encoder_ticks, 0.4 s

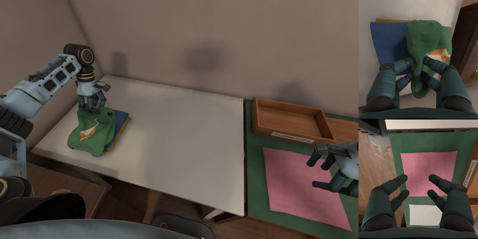R joints 119 90 -114 132 93 -93 44, 345 -326 191, 0 0 -100, 100 -2 0, 40, tips 19 -28 131, 19 28 131, -19 28 131, -19 -28 131. L joints 57 62 -51 72 75 -113 6, 442 470 131, -31 0 -95, -95 -3 31, 1, tips 19 9 128, 19 -7 127, -19 -11 129, -19 8 128. Torso joints 680. Base. Head 14 52. Camera 126 19 594, 60 15 -78, 25 -97 0
3401,3072,751,3553,3108,986,2545,40,19,-28,131,19,28,131,-19,28,131,-19,-28,131,2702,2753,1472,2871,2898,764,2122,1,19,9,128,19,-7,127,-19,-11,129,-19,8,128,680,0,0,2048,2210,2634

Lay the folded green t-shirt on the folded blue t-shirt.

3401,3072,751,3553,3108,986,2545,40,19,-29,131,19,28,132,-19,28,131,-19,-28,131,2726,2703,1460,2792,2867,776,2089,0,19,-11,117,19,20,108,-19,21,108,-19,-22,108,680,0,0,2048,2210,2634
